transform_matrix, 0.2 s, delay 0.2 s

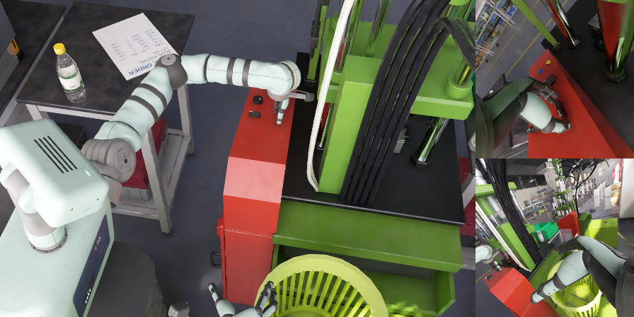R 424 -44 1241, -18 87 -47, 98 18 -4, 81, tips 13 -10 103, 18 89 104, 3 90 105. L 430 585 980, 0 -28 -96, 12 -95 27, 46, tips 12 -10 104, 18 -69 105, 3 -68 105. Camera 470 -361 2054, -10 58 -81, 98 17 0
right matrix: -0.047 0.983 -0.179 0.424 0.468 0.180 0.865 -0.044 0.882 -0.043 -0.469 1.241; gripper: 0.081; thumb: 0.013 -0.010 0.103; index: 0.018 0.089 0.104; middle: 0.003 0.090 0.105
left matrix: 0.993 0.121 -0.002 0.430 0.116 -0.954 -0.276 0.585 -0.035 0.274 -0.961 0.980; gripper: 0.046; thumb: 0.012 -0.010 0.104; index: 0.018 -0.069 0.105; middle: 0.003 -0.068 0.105

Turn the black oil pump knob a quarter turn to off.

right matrix: -0.048 0.983 -0.178 0.424 0.467 0.180 0.866 -0.044 0.883 -0.041 -0.468 1.241
left matrix: 0.994 0.106 -0.001 0.430 0.102 -0.956 -0.276 0.586 -0.031 0.274 -0.961 0.982; gripper: 0.047; thumb: 0.012 -0.009 0.104; index: 0.018 -0.068 0.105; middle: 0.003 -0.069 0.105
